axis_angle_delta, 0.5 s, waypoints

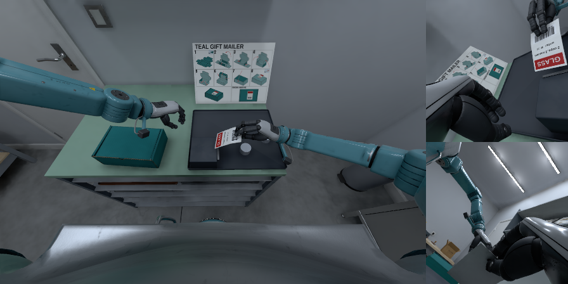R 429 -94 166, 13 89 -44, 6 43 90, 0, tips 15 43 124, 21 54 125, 4 54 125. L 488 138 158, 14 -15 -98, -68 71 -21, 14, tips 15 -32 125, 21 -61 125, 4 -62 125. Base. Head 0 56. Camera 116 0 582, 56 0 -83, 0 -100 0

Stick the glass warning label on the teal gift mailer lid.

right position: 2.0 -2.6 0.7; rotation: 0.02 0.00 -1.00 33.2; thumb: 0.1 0.9 -0.3; index: 0.0 -0.6 -0.2; middle: 0.0 -0.3 -0.1
left position: 0.0 0.0 0.0; gripper: 1.4; thumb: 0.0 0.0 0.0; index: 0.0 0.0 0.0; middle: 0.0 0.0 0.0
base: 0.0 0.0 0.0
head: 0.1 -0.1
